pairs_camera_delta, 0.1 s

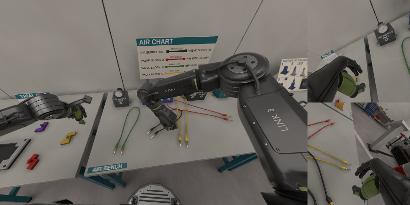R 68 118 538, -3 71 71, 92 30 -26, 27, tips 15 25 124, 24 68 125, 6 68 125, -10 40 66, -22 39 60. L -356 84 517, 0 72 70, 46 62 -64, 27, tips 15 -26 124, 23 -68 125, 6 -68 125, -10 -40 66, -21 -39 60. Base. Camera 628, 0 -71 -70

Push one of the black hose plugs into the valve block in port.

R: position x=-14 y=+25 z=+17 rotation rx=+0.4 ry=+6.1 rz=+6.6 grip=+1 thumb thumb_x=+0 thumb_y=+0 thumb_z=+0 index index_x=+0 index_y=+0 index_z=+0 middle middle_x=+0 middle_y=+0 middle_z=+0 ring ring_x=+0 ring_y=+0 ring_z=+0 little little_x=+0 little_y=+0 little_z=+1 | L: position x=+0 y=+0 z=+0 grip=-1 thumb thumb_x=+0 thumb_y=+0 thumb_z=+0 index index_x=+0 index_y=+0 index_z=+0 middle middle_x=+0 middle_y=+0 middle_z=+0 ring ring_x=+0 ring_y=+0 ring_z=+0 little little_x=+0 little_y=+0 little_z=+0
